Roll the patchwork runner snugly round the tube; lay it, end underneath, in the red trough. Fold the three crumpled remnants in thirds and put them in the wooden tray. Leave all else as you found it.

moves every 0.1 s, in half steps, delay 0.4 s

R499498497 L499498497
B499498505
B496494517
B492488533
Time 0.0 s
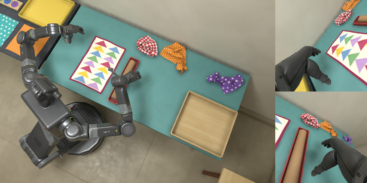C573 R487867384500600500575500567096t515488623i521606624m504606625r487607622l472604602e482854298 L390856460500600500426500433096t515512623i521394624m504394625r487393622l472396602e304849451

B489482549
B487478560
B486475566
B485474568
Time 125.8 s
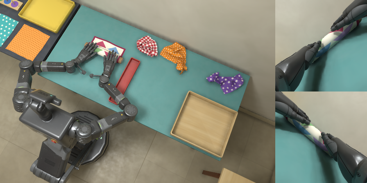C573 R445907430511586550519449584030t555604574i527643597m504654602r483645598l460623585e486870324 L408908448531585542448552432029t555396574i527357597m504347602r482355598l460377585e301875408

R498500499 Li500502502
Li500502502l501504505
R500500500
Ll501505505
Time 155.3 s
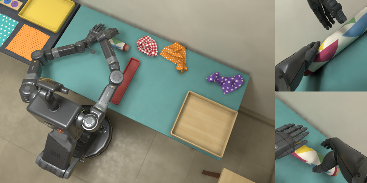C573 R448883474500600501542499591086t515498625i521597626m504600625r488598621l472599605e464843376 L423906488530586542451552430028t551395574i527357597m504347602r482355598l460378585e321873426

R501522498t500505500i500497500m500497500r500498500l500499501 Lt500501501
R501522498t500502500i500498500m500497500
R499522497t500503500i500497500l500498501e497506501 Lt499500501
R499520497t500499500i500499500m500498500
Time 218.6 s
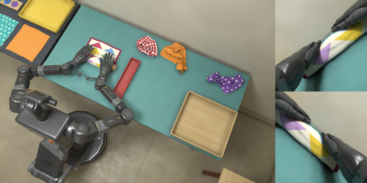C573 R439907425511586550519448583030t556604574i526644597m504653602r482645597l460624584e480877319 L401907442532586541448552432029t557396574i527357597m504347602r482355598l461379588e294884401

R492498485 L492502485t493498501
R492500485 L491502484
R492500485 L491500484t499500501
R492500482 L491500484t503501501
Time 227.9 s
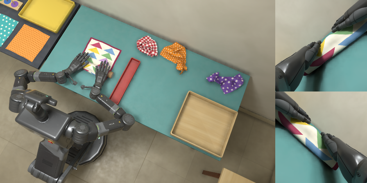C573 R431907408512586550520448583030t556604574i526644597m504653602r482645597l460623585e480882311 L394907426531586541448552432029t556396574i527357597m504347602r482355598l460377585e287889395

R492500485 L492502485
R494500486 L492502485
R494500486 L492502485
R494500486 L491502486
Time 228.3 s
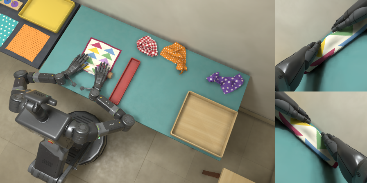C573 R430907406512586550520448583030t555604574i526644597m504653602r482645597l460623585e480883309 L393907423531586541448552432029t556396574i527357597m504347602r482355598l460377585e286889394

R494500486 L491502486
R494500486 L491502486t499501502
R492500485 L491502486t498500502
R491500486 L492502485t499501502
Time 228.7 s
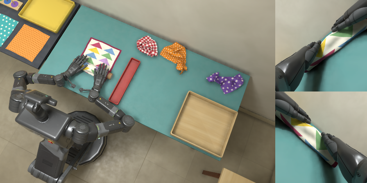C573 R428907403512586550520448583030t555604574i526644597m504653602r482645597l460623585e480884308 L391907421532586541448552432029t556396574i527357597m504347602r482355598l460377585e285890393

R493498487 L491502486t497500502
R493498487t499500501 L491502486
R494500486 L491502486t497500501
R492500485t500501500 L492502485t497500501
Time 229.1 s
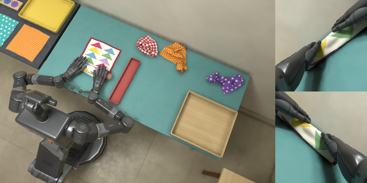C573 R427908400512586550520448583030t555604574i526644597m504653602r482645597l460623585e480885307 L390908418532586541448552432029t556396574i527357597m504347602r482355598l460377585e284891392

R492500485t501500500 L491502486
R491500486 L491500486t498500501
R493500487t501500500 L492500485t498500501
R493500487 L494500486
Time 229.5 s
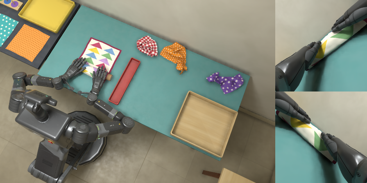C573 R426908398512586550520448583030t554604575i526644597m504653602r482645597l460623585e479885306 L389908415531586541448552432029t554396575i527357597m504347602r482355598l460377585e283891391

R495500488 L495500488
R496500491 L495500493t499499500
R497500494t498501500 L497500494t502499499
Lt504500499
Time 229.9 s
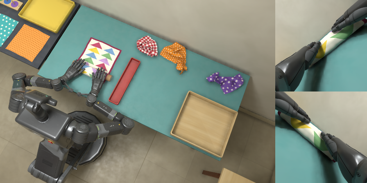C573 R425908395512586550520448583030t556604575i526644597m504653602r482645597l460623585e479886305 L387908413531586541448551432029t552396575i527357597m504347602r482355598l460377585e282892390

Rl500499501 L501500498
Rt501500500
hold
Lt501500500l501501501
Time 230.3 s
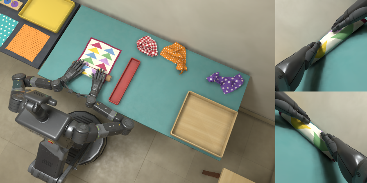C573 R424908394512586550520448583030t556604575i526644597m504653602r482645597l460624584e479887304 L387909411531586541448551432028t553395575i527357597m504347602r482355598l460377585e281893389

Rt499500500 L498500499
Rt498501500 L498504499t499500500
Rt499500500l500498502 Lt497499500
hold
L501504498t499499500l500501502
Lt502501500l500502502
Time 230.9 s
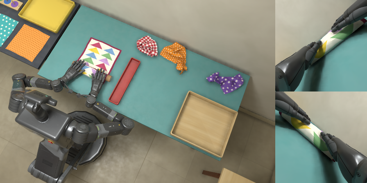C573 R424908394512586550520448583030t557603574i526644597m504653602r482645597l460623584e479887304 L387909411531586541448551432029t557396574i527357597m504347602r482355598l460377585e282893389

Rt500501500 Li500499500
Lt498499500
Lt499499500i500501501l500502503
Rt497501500 L498504499
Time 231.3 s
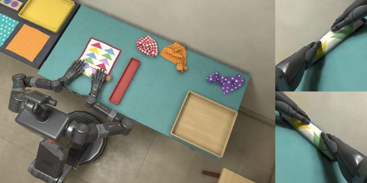C573 R424908394512586550520448583030t556603574i526644597m504653602r482645597l460623585e479887304 L387909411531585542448552432029t555396574i527357597m504347602r482355598l460375583e281893389

Rt495502500
Rt496501500 Lt501501500i500501501
Rt501500500l500499501 Lt501500500l501503504
Rt502499500 Ll501504504
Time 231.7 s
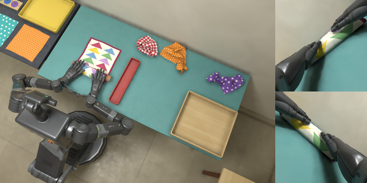C573 R424908394512586550520448583030t557603574i526644597m504653602r482645597l460623585e479887304 L387909411531585542448552432029t555396574i527356596m504347602r482355598l460376584e281893389

Rt503499500 Ll501504504
R503498504
R503498506
R504500509
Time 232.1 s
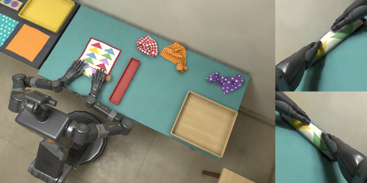C573 R424908393512586550520448583029t554605574i526644597m504653602r482645597l460623585e479887304 L387909411531585542448552432029t556396574i527357597m504347602r482355598l460376584e281893389

R502498508 Ll500503503
R503498506l500500501
R503498506
R503500506l500501500 Ll500502503
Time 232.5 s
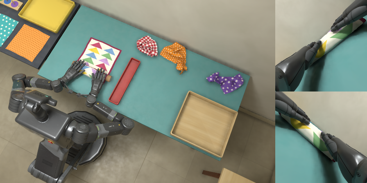C573 R424908394512586550520448583030t556604574i526644597m504653602r482645597l460622585e479887304 L387909411531585542448552432029t556396574i527357597m504347602r482355598l460377585e281893389

R502500508l500500499
R504500509t499500500l500501498 Li501500500
R504500509
R505502507l500501498
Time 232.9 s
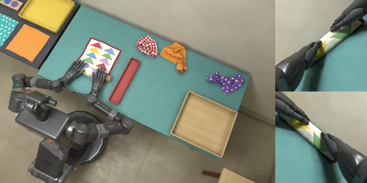C573 R425908396512586550520448583030t556604574i526644597m504653602r482645597l460623585e479886304 L387909411531585542448552432029t556396574i526357597m504347602r482355598l460378585e281893389

R505500507
R505500507t499500501
R504500509
Rl499502496 Ll501504504
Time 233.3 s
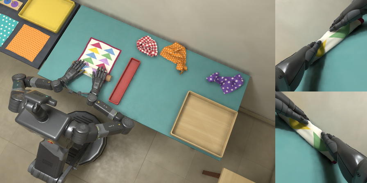C573 R426908397512585551519448583030t556604574i526644597m504653602r482645597l460623585e479886305 L387909411531585542448552432029t556396574i527356597m504347602r482355598l460377585e281893389

R503500504l499502495
R503500504l499503494 Li500501501
Rt499500502l500501498
Li499501501
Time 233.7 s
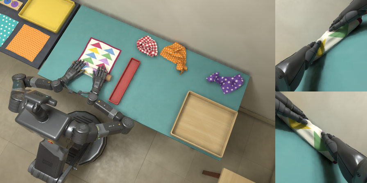C573 R426908399512585551519448583029t556604574i526644597m504653602r482645597l461622587e479886306 L387909411531585542448552432029t556396574i527356596m504347602r482355598l460377585e281893389

hold
Rt496501502 Ll500502503
Rt494501502
Rt495501502l499502497 Li500500501
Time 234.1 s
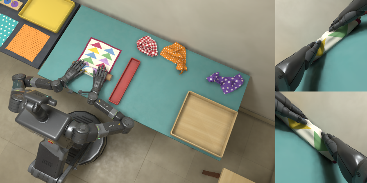C573 R427908399512585551520448583029t556604574i526644597m504653602r482645597l460622586e479886306 L387909411531585542448552432029t556396574i527357597m504347602r482355598l460378585e281893389

Rt501499501l499503496
Rt501499501l499503495
Rt499499501l500502497
Rt501499501l500501499
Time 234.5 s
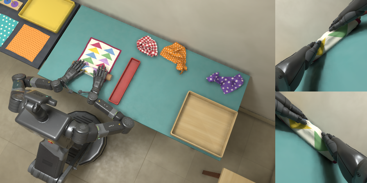C573 R427908399512585551520448583029t553605575i526644597m504653602r482645597l461622587e479886306 L387909411531585542448552432029t556396574i526357597m504347602r482355598l460377585e281893389

Rt502499501 Ll501503503
Li500503502
Rt502499501l500501498
Rt503498501
Li501500500
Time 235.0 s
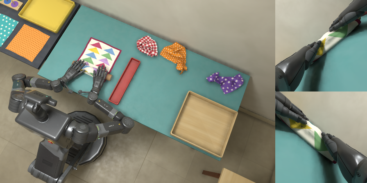C573 R427908399512585551520448583029t554604574i526644597m504653602r482645597l460622586e479886306 L387909411531585542448552432030t556396574i527355595m504347602r482355598l460377585e281893389

Rl500501499
Rt501499501
Rl499502498 Li500499500
R498502499l499502498
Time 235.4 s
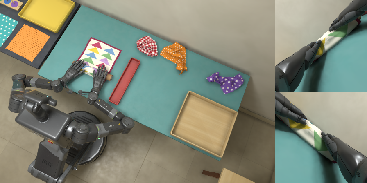C573 R427908399512585551520448583029t555604574i526644597m504653602r482645597l460622586e479886306 L387909411531585542448552432028t556396574i526358597m504347602r482355598l460377585e281893389

hold
R498504499
Rl500499500 Li500502502
R498504499l500499501 Li499503502
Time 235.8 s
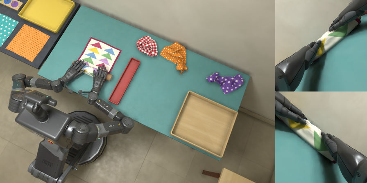C573 R427908399512585551520448583030t556604574i526644597m504653602r482645597l460623585e479886306 L387909411531585542448552432029t556396574i527356596m504347602r482355598l460377585e281893389

hold
R498504499t501498502 Li500501501l500502503
hold
Li500499500
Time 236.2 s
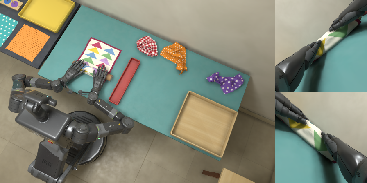C573 R427908399512585551520448583029t555604574i526644597m504653602r482645597l460624584e479886306 L387909411531585542448552432030t556396574i527355595m504347602r482355598l460377585e281893389

R500504500t501498502
Ll500503503
hold
Rt501499503 Ll500504504
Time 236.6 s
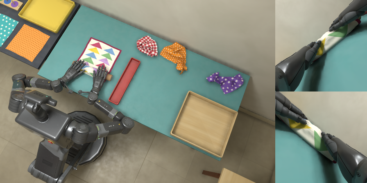C573 R427908399511585551520448583029t555604574i526644597m504653602r482645597l460623585e479886306 L387909411531585542448552432029t556396574i527357597m504347602r482355598l460376584e281893389

L500506500i501501501
Rt502498503 Li501502501
Rt501498503
Li500501501
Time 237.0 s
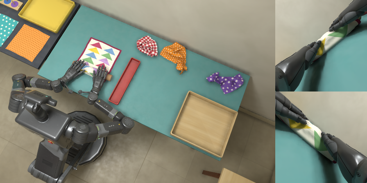C573 R427908399511585551520448583030t555604574i526644597m504653602r482645597l460623585e479886306 L387909411531585542448552432030t556396574i526355596m504347602r482355598l460377585e281893389

Rt502498502 L500504500
Rt503497502 L501502503i500499500l501503503
L502502505
Rt502498502 L503502506
Rt501498503 L504502509
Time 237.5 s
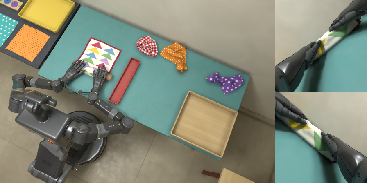C573 R427908399511585551520448583030t556604574i526644597m504653602r482645597l460623585e479886306 L387909411531585542448552432029t556396574i527357597m504347602r482355598l460377585e281893389

L504500509i500501501
L504500509l500501501
L503500506l500500501
L503500506
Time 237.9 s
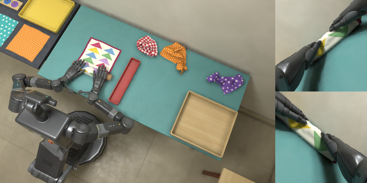C573 R427908400511585551520448583030t556604574i526644597m504653602r482645597l460623585e479886306 L387909412531585542448552432030t556396574i527356596m504347602r482355598l461379586e282893389

L502500508t499500501l500499500
L504500509
Rt502498502 L504502509
L504502509t500501501l499499499
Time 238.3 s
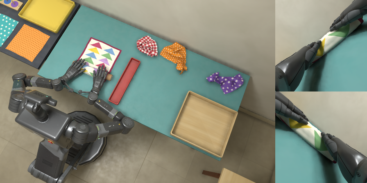C573 R427908400511585551520448583030t556604574i526644597m504653602r482645597l460623585e479886306 L388909413531586541448552432029t556396574i527357597m504347602r482355598l461379587e282893390

L504502509
L504500509t499501501l500499498
L504500509
L503502506t499500502
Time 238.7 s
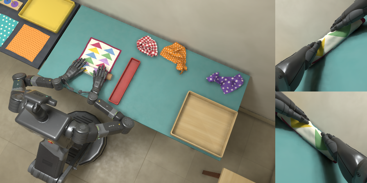C573 R427908400511585551520448583030t556604575i526644597m504653602r482645597l460623585e479886306 L388908415531585541448552432029t556396574i527357597m504347602r482355598l460377586e282892390

Rt500499502 L502502505l500499499
L502502505
Rt500499501 Lt499501502l500499498
L501502503l500499498
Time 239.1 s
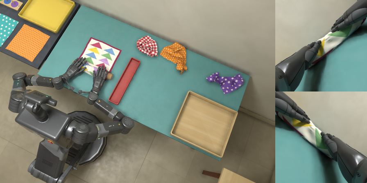C573 R427908400512585551520448583030t557603575i526644597m504653602r482645597l460623585e479886306 L389908417532585541448552432029t556396573i527357597m504347602r482355598l460377586e283892391

Rt500500501 Lt499501503
hold
Rt499500500
Rt499500500 Lt500501502l499498498
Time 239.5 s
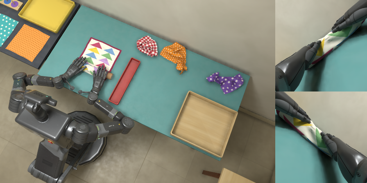C573 R427908399512586551520448583031t556603575i526644597m504653602r482645597l460623585e479886306 L390908417532585541448552432028t555395574i527357597m504347602r482355598l460377585e283892391

Rt499500500
Lt501502502
Rl501499501 Lt499501502l500499499
Lt500502502
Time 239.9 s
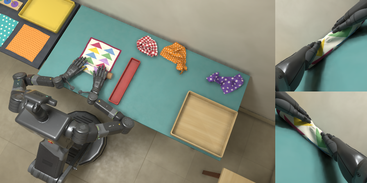C573 R427908399512586550520448583030t556603575i526644597m504653602r482645597l460623585e479886306 L390908417532585541448552432029t555396574i527357597m504347602r482355598l460378587e283892391

hold
R499498497496500503500t499501500
R497496496494500503500
R498492495488500505500
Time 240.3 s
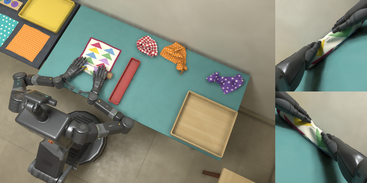C573 R427908399512586550520448583030t556603575i526644597m504653602r482645597l460623585e479886306 L390908417532585541449552432029t555396574i527357597m504347602r482355598l460376584e283892391

R497492494486500506500
R497490494487500507500t501500500
R497490494487500507500 Lt500501502
R498492495487500507500t499500500
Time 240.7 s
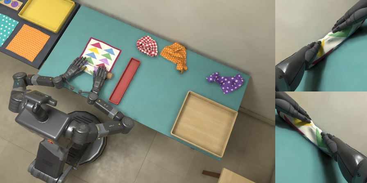C573 R427908399511587549520450584030t556604575i526644597m504653602r482645597l460623585e479886306 L390908417532585541449552432030t555396574i527357597m504347602r482355598l460376584e283892391

R497492496486500506500t497501500
R497492496486500506500t499500500l500499501
R497492494486500506500t499501500
R497492494487500507500t501500500
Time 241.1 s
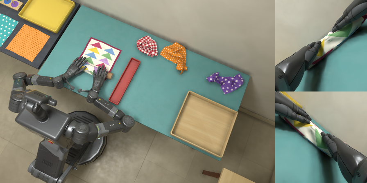C573 R426907398507591541522459588030t557603575i526644597m504653602r482645597l460623585e480884308 L390908417532585541449552432030t555397574i527357597m504347602r482355598l460376584e283892391

R497490494487500507500l499499502
R497492496487500507500
R497492496486500506500 Lt499501502
R498492495485500508500t501500500l500497503e504484514 Lt498500502
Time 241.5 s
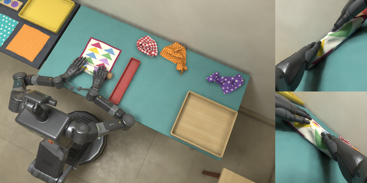C573 R425906396504595532523468592030t555604575i526644597m504653602r482645597l460623584e480882311 L390908417532585541449552432029t555396574i527357597m504347602r482355598l460376584e283892391

R498492495486500509500e505484512 Lt497500502
R498494495486500509500t501500500e503486511 Lt496500502
R498494495487500507500t499500500
R497494496487500507500t499500500l501497503
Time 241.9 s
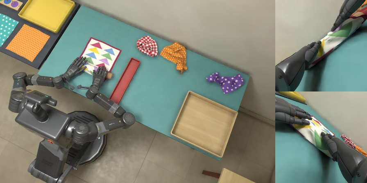C573 R425904395500597523524478594030t555604575i526644597m504653602r482645597l459624584e481880313 L390908417532585541449552432029t555396574i527357597m504347602r482355598l460376584e283892391

R497496496490502506500t499500500l501497504
R499498497491502504500l501496504 Lt498501502
hold
R499500497496500503500l500496505 Lt499501502
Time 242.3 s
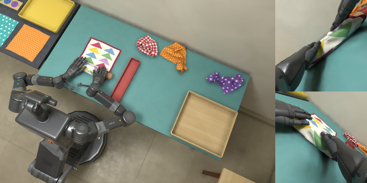C573 R424902394495599514525487596030t556604574i526644597m504653602r482645597l460624583e481877316 L390908417532585541448552432029t553396574i527357597m504347602r482355598l460376584e284892391

Rl500496505 Lt500501502
hold
Rl500495505 Lt498500502
Lt497500502
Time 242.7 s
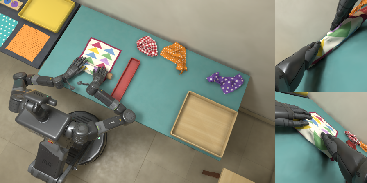C573 R424901394494599509526493596030t555604574i526644597m504653602r482645597l461624584e481876318 L390908417532585541448552432029t553396574i527357597m504347602r482355598l460376584e284892391

R500504500l500495505
R499504502
R500504504
R502506505l499496504 Lt496500502
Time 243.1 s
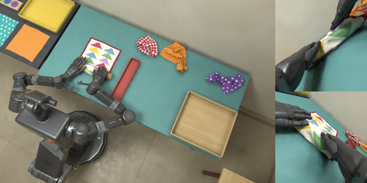C573 R424901394493599509525493596030t555604574i526644597m504653602r482645597l460623584e481875318 L390908417532585541448552432029t554396574i527357597m504347602r482355598l460376584e283892391

R502506505
R503504506l500498503
R503504506l500499502 Lt497500501
R502504505l500499501
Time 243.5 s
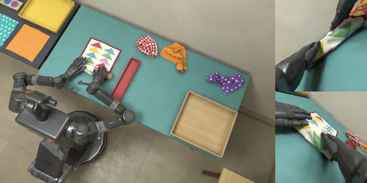C573 R424901394493599509525493596030t555604574i526644597m504653602r482645597l460622585e481875318 L390908417532585541448552432028t553395574i527357597m504347602r482355598l460376584e284892391

R502504505l500499501
R502504505l500499500
R503502506l500501500
R503502506l500501499 Lt500500501
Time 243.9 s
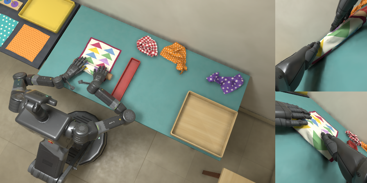C573 R425902396493599508526494596030t555604574i526644597m504653602r482645597l460621588e481876318 L390908417532585541448552432028t551395574i527357597m504347602r482355598l460376584e284892391

R504504505l500502499 Lt502501501
R503506504l500501498 Lt501501501
R502506505t500500501 Lt501501501
R503506506
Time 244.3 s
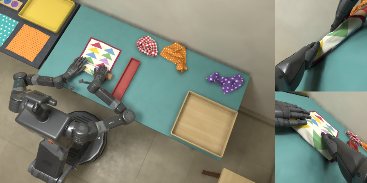C573 R426903397492599509526494596030t555604574i526644597m504653602r482645597l460621587e481876318 L390908417532586541448552432028t550395574i527357597m504347602r482355598l460376584e284892391

R503506506t500499502 Lt500500501
R503506506
R502506505t500498503
R502506505 Lt500500499
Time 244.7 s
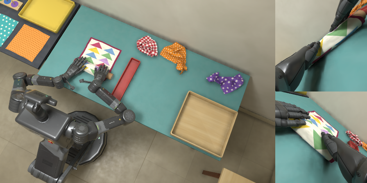C573 R426904398492599509526493596029t556605573i526644597m504653602r482645597l460622586e481876318 L390908418531586541448551432028t551395575i527357597m504347602r482355598l460376584e284892391

R503508506t500498504 Lt503501499l500501500
R503508506 Lt504501499
R503508504 Lt504501500l501502501
R503506504 Ll500501501
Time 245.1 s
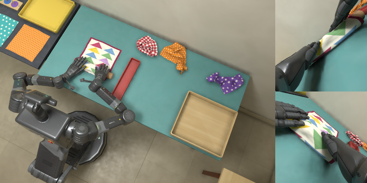C573 R427904400492599510526493596029t556605573i526644597m504653602r482645597l460622585e480876318 L390909418531586541448551432028t551395575i527357597m504347602r482355598l460376583e284892391

Rt501497504 Lt501500500l500500501
R502506501 Ll500500501
R500506500t500497505
hold
